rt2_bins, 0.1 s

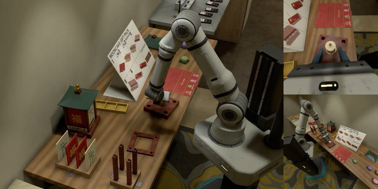R 137 -387 85, -53 -44 -72, -65 76 2, 50. Base. Camera 1015 733 1242, -44 -65 -62, -83 56 1

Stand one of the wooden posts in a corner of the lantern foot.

0 138 137 131 137 118 126 139 128 128 128
